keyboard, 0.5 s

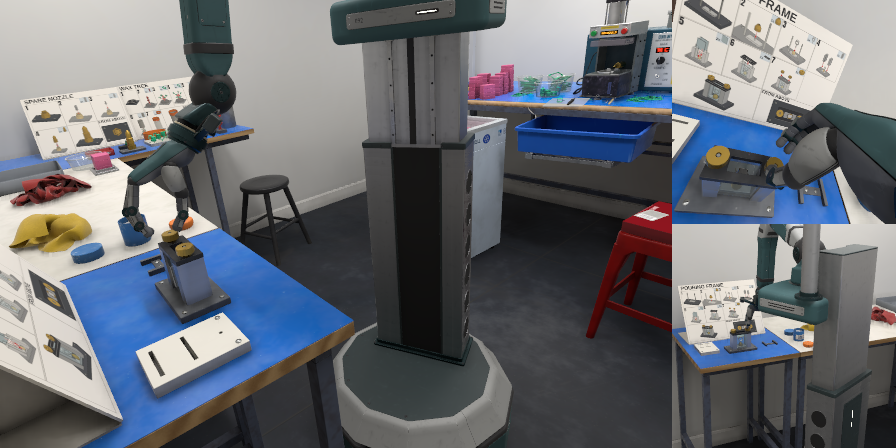R -307 245 633, 4 96 -27, -96 -4 -28, 29, tips 16 26 123, 21 70 125, 4 70 125. Base. Camera 1164, -4 39 92, 99 10 0

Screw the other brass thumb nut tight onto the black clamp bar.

> d2 s2 i19 q28 j12 z3 thumb 15 28 3 B 0 0 -0.1
